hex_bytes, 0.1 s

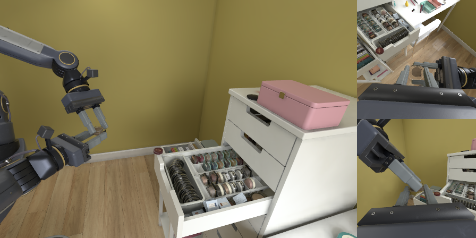R -235 336 535, 50 -4 87, 87 0 -50, 37. L -233 315 538, 51 76 -39, -49 -11 -86, 37. Camera 1393, 3 45 89, 100 -7 0

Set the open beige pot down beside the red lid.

800800800800800800737800800800800800800FFF
